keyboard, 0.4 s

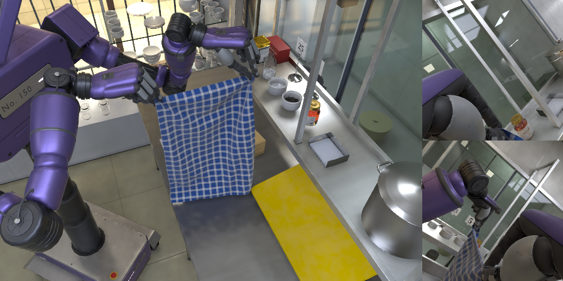R -216 849 1014, 59 79 15, 78 -61 17, 0, tips 26 69 218, 29 93 220, 11 79 110, -18 75 98, -39 73 89. L 158 837 1155, 57 82 -9, -81 57 10, 0, tips 27 -64 219, 29 -87 219, 11 -79 110, -18 -75 98, -39 -73 89. Camera 1476, -1 73 69, 100 1 0

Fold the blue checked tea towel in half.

R> a1 r36 w4 L> d1 r33 w6 l1
